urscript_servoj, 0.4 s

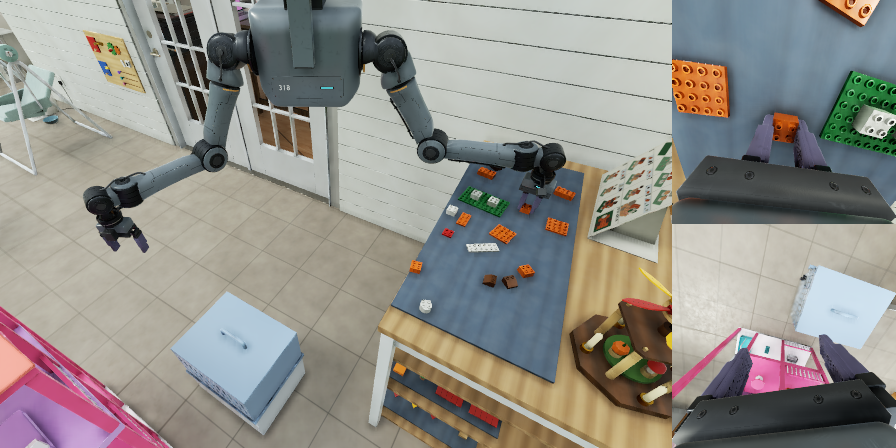R joints 16 15 40 74 6 -96 -48, 415 -602 857, 0 0 -100, 0 100 0, 94. L joints 7 26 73 72 2 -99 73, 175 770 890, 0 0 -100, -50 -86 0, 31. Torso joints 521. Base. Camera 1125 180 1698, -71 -7 -70, -8 100 -2
servoj([0.2805, 0.2595, 0.6971, 1.2922, 0.1098, -1.6726, -0.8453]) # right
rq_move(0) # right
servoj([0.1216, 0.4470, 1.2820, 1.2613, 0.0286, -1.7230, 1.2744]) # left
rq_move(172) # left
set_torso([0.521])
set_base([0.000, 0.000, 0.0000])

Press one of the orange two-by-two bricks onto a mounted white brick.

servoj([0.0858, 0.3409, 1.2916, 1.5100, 0.0261, -1.8652, 1.2427]) # left
rq_move(255) # left
set_base([0.000, 0.000, 0.0001])
